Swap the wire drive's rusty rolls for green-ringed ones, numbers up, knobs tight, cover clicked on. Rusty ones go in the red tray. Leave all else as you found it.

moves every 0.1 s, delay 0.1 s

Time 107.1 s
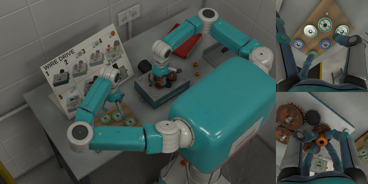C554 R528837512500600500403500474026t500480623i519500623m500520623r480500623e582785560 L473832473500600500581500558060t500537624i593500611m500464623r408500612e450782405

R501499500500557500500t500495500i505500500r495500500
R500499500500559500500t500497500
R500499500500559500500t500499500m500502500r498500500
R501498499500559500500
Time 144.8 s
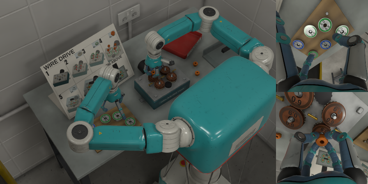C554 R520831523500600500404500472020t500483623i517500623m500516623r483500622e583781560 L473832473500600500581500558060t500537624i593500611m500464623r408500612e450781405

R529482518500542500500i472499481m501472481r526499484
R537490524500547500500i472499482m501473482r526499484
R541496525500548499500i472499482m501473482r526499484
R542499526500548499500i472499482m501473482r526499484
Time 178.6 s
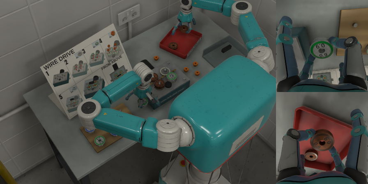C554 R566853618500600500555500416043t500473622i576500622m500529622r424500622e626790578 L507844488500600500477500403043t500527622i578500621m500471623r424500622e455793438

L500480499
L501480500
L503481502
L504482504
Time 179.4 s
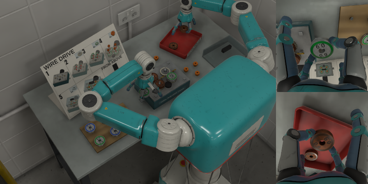C554 R566853618500600500555500416043t500473622i576500622m500529622r424500622e626790578 L510831492500600500477500403043t500527622i578500621m500471623r425500622e457785443

L509495514500496500500
L509497514500489500500
L510497514501479500500
L510497514501472500500
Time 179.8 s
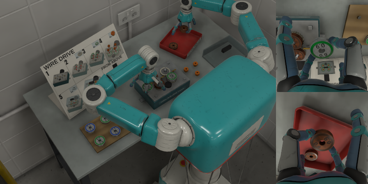C554 R566853618500600500555500416043t500473622i576500622m500529622r424500622e626790578 L513830499500600500493500400043t500527622i578500621m500471623r425500622e461784450

L510498514501470499500
L510498515500470499500
L510498515500470500500
L510498514501470500500
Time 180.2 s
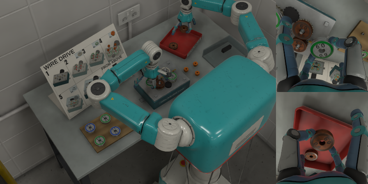C554 R566853618500600500555500416043t500473622i576500622m500529622r424500622e626790578 L518830505500600500537499407043t500527622i578500621m500471623r425500622e465784456

L510498514501470500500
L510498514500470500500
L510498514500470500500
L510498514501470500500
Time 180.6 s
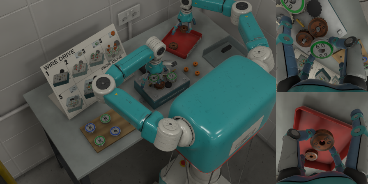C554 R566853618500600500555500416043t500473622i576500622m500529622r424500622e626790578 L522830512500600500574500433043t500527622i578500621m500471623r425500622e470783462

L510498514501470500500
L510498514500470500500
L510498515500469500500
L510498514501470500500
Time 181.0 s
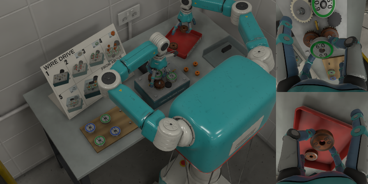C554 R566853618500600500555500416043t500473622i576500622m500529622r424500622e626790578 L526830518500600500596500472043t500527622i578500621m500471623r425500622e475782467

L510497514501470500500
L510497514500470500500
L511498515500470500500
L511498515501470500500
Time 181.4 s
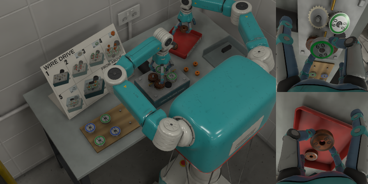C554 R566853618500600500555500416043t500473622i576500622m500529622r424500622e626790578 L530830525500600500599500516043t500527622i578500621m500471623r425500622e481782472

Rt500528485m500461475 L510498514501470500500
L509499513501470500500
L510501514501469500500
L508504511500471500500
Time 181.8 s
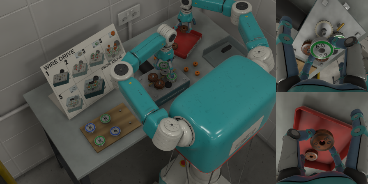C554 R566853618500600500555500416043t500473622i576500622m500529622r424500622e626790578 L534830531500600500582500557043t500527622i578500621m500471623r425500622e487781476

L505507507500473500500
L503507503501481500500
L502506501501491500500
L501503500
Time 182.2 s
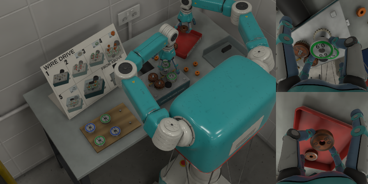C554 R566853618500600500555500416043t500473622i576500622m500529622r424500622e626790578 L535834534500600500563500578043t500527622i578500621m500471623r425500622e490783478

L501500499
hold
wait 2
R500499499 L500499500
R500501499 L500501501
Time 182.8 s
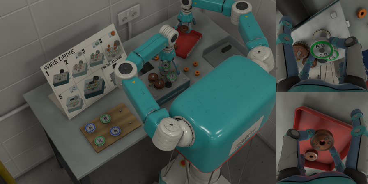C554 R566853618500600500555500416043t500473622i576500622m500529622r424500622e626790578 L536835534500600501563500578043t500527622i578500621m500471623r425500622e490783478

R501503499 L501502501
R501504499 L501503500
R501503499 L501503499
R500503499 L500503499
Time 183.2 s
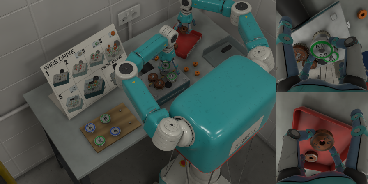C554 R566855618500600500555500416043t500473622i576500622m500529622r424500622e626791578 L536837534500600500563500578043t500527622i578500621m500471623r425500622e490784478

R501503499 L501503499
R501504499 L501503499
R501503500 L501504499
R500503500 L500504499
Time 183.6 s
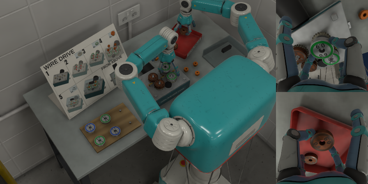C554 R566858617500600500555500416043t500473622i576500622m500529622r424500622e626793577 L536839534500600501563500578043t500527622i578500621m500471623r425500622e490785478

R501503499 L500503499
R501504499 L500503499
R501503499 L501503499
R500503500 L501505500
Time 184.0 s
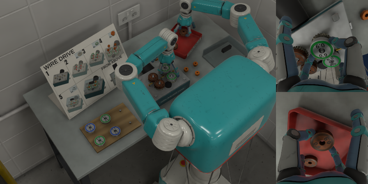C554 R566860617500600500555500416043t500473622i576500622m500529622r424500622e626794577 L536841534500600500563500578043t500527622i578500621m500471623r424500621e490787478

R500503500 L500504500500500500500
R500504499 L500503500
R500504499 L500502500500500500500
R500504499
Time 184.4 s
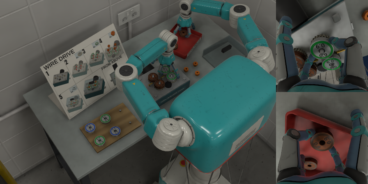C554 R566863618500600500555500416043t500473622i576500622m500529622r424500622e625795577 L536843534500600500563500578043t500527622i578500621m500471622r422500621e490788478

R501502500
R501500500
hold
hold
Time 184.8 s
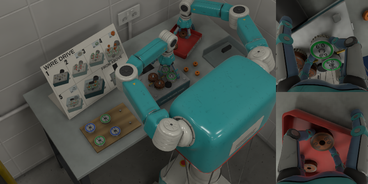C554 R566864618500600500555500416043t500473622i576500622m500529622r424500622e625796577 L536843534500600500562500578043t500527622i578500621m500471622r422500621e490788478

L500498499
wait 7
R501499499t500521491m500469485 Lt500480491i499500500m500532483r502500501
Rt500506498m500490497 Lt500494498i499500500m500510497r501500500
Rt500499500m500501500 Lt500501500i501500500m500499500r501500500
Rt500498500m500502500 Lt500502500i501500500m500498500r500500501
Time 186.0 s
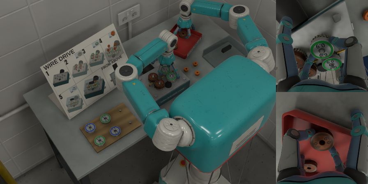C554 R566864618500600500555500416045t500471623i576500622m500529622r424500622e625796577 L535843534500600500562500578045t500529622i577500621m500471623r422500620e490788478

Rt500498499m500504500 Lt500502500m500497500r500500501
Rt500497499i501500499m500505500r499500499 Lt500504500i501500499m500496500r499500500
Rt500494500i511500494m500507501r489500494 Lt500506500i509500495m500495500r496500497
Rt500495501i514500492m500507501r486500492 L501499499t500504500i514500491r488500492
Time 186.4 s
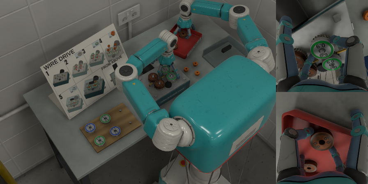C554 R566864618500600500555500416051t500467622i576500622m500532622r424500622e625796577 L535843534500600500562500578053t500533622i578500621m500467623r420500620e490788478

Ri514500492m500507501r486500492 Li513500491r487500491
Ri511500492m500507501r489500492 Lt500501500r489500492
Rm500506501 Li506500495m500499500r493500494
R500497499i505500496m500505501r495500496 L501498500i506500495
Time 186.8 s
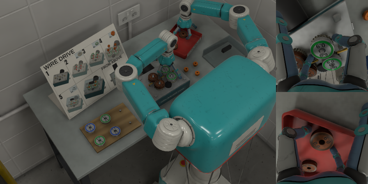C554 R566864618500600500555500416060t500463623i592500612m500537623r408500612e625796577 L535843534500600500563500578059t500536622i590500614m500464623r407500611e490788478

R500492499 L501494500t500500501i506500495
R500478500m500501501 L501480500i503500497
R500462498m500497500 L496469495i502500498
R498447493500496500500 L481470482500499500500i501500499
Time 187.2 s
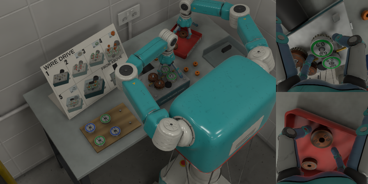C554 R566858618500600500555500416064t500463623i596500609m500541624r404500609e626791578 L535838534500600500563500578060t500536623i595500609m500463623r405500609e489784477

R496441484500490500500m500497499 L465480469
R489445469500481500500 L454489461500498500500
R485458455500474500500m500499500 L452496458500497500500
R482476445500472500500 L453498458500497500500
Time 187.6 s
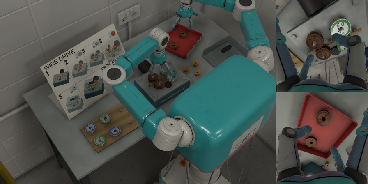C554 R563836608500600500570500429061t500463623i596500609m500537623r404500609e629781578 L520831521500600501561500579060t500536623i596500608m500463623r404500609e471782463

R480488439500471500500 L451499458499497500500
R478496436500471500500 L451499458499497500500
R478498436500471500500 L451499458499497500500
R478499436500471500500 L452499458500497500500
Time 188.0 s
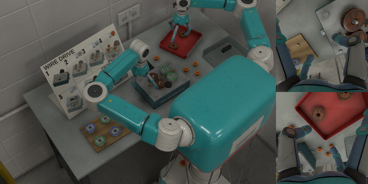C554 R553831583500600501593500465061t500463623i596500609m500537623r404500609e625780577 L498831504500600501557499582060t500536623i597500608m500463623r404500609e456782441

R479499437500471500500 L452499458500497500500
R479499437499471500500 L452500459500497500500
R479499437499472500500 L453505459499497500500
R478499436500472500500 L456517462499497501500
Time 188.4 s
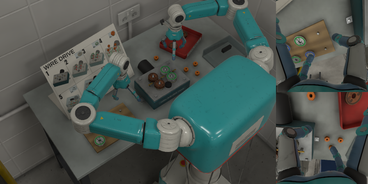C554 R544831556500600500600500507061t500463623i596500609m500537623r404500609e612781575 L477832487500600501553499585060t500536623i597500608m500463623r404500609e450781416

R478499436500471500500 L462529467500497501500
R479499437500471500500 L475538478500497500500
R480499439500472500500 L486539488
R481499444500472500500 L495532495500498500500
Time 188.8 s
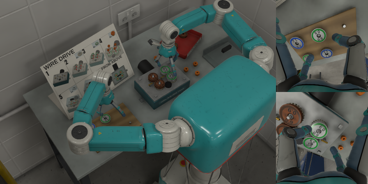C554 R534831529500600501588500548061t500463623i596500609m500537623r404500609e593781567 L463845475500600500550500587060t500536623i597500608m500463623r404500609e450786404

R484501454499473500500 L499521498500498501500
R491507471499478500500 L500509499
R496511486500485500500 L501502500
R499507495500493501500
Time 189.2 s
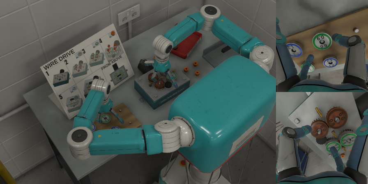C554 R528834513500600500565500576061t500463623i596500609m500537623r404500609e583783560 L462853474500600500548500588060t500536623i596500608m500463623r404500609e450789403

hold
hold
hold
hold
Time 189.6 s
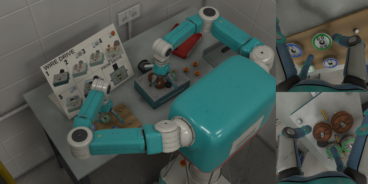C554 R528835512499600500562500578061t500463623i596500609m500537623r404500609e583783560 L462853474500600500548500588060t500536623i596500608m500463623r404500609e450789404

hold
R501500500 L500498500
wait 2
R500500500 L500499499
R500506500 L501506499
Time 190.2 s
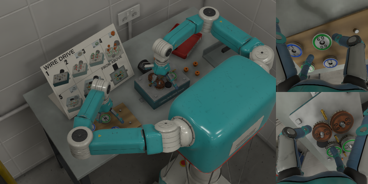C554 R528835512499600500562500578061t500463623i596500609m500537623r404500609e583783560 L462853474500600500548500588060t500536623i596500608m500463623r404500609e450789404

R500514500 L501513498
R500517499 L501517498
R500516499 L500515499
R500510499 L501509500
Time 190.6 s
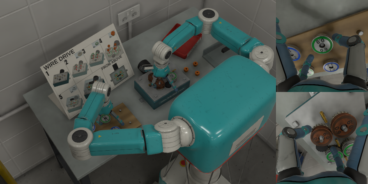C554 R528841512500600500562500578061t500463623i596500609m500537623r404500609e583787560 L462859474500600500548500588060t500536623i596500608m500463623r404500609e450793404

L501502500
hold
hold
Rt500505500m500495500 Lt500494500m500505500r499500500
hold
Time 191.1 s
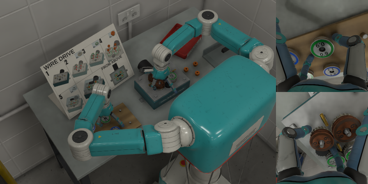C554 R528843512499600500562500578060t500463623i596500609m500537623r404500609e583788560 L462861474500600500548500588059t500536623i596500608m500463623r404500608e450793404

Rt500505500m500495500 Lt500494500
Rt500505500m500495500 Lt500495500m500505500
Rt500505500m500495500 Lt500500499m500505500
Rt500505499m500493498 Lm500502500
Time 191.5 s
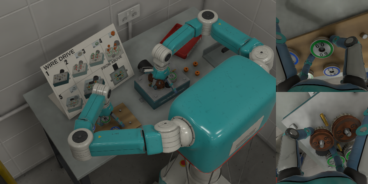C554 R528843512499600500562500578048t500469623i596500609m500531623r404500609e583788560 L462861474500600500548500588048t500530624i596500608m500469623r403500608e450793404

R501499500t500519491i498500502m500472487r502500502 Lt500483493i498500502m500521492r502500501
Rt500531482i495500504m500458472r505500504 Lt500469485i495500504m500538478r504500503
Rt500532481i493500505m500458470r507500505 Lt500460473i495500504m500549459r505500504
Ri495500504m500458472r505500504 Lt500463475i495500504m500547461r505500504
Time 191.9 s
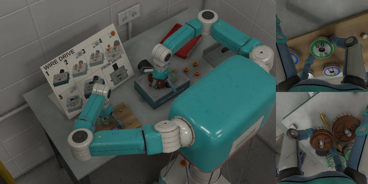C554 R528843512499600500562500578043t500472622i593500612m500528622r407500612e583788560 L462861474500600500548500588043t500527622i593500611m500471623r406500610e450793404

R501489500t500531483i495500504m500459473r505500504 L501490499t500465478i495500504m500545466r505500504
R501474500t500530483i494500504r506500504 L501476499t500468481i495500504m500543470r505500504
R506465510500499500500 L504459501t500469482i494500504m500542472r506500504
R515468526500498500500i495500503m500460474r505500503 L509446504500501500500t500470483i494500504m500541473r506500504e499474502
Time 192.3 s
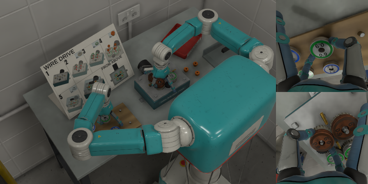C554 R528837513500600500562500578043t500472622i586500617m500528622r414500617e584783561 L462855474500600500548500588043t500527622i588500615m500471622r412500615e450789404

R523478543500496500500t500530484i495500503r506500503e535487524 L518444510500502500500t500471484i495500503m500540474r506500504e499475512
R527489552500494500500i494500503 L530451518500503500500i495500503m500540475r506500503e499482524
R529495555500492500500r505500503 L540463524500504500500
R529499556500491500500r505500502 L548477528500504500500i497500502r504500502
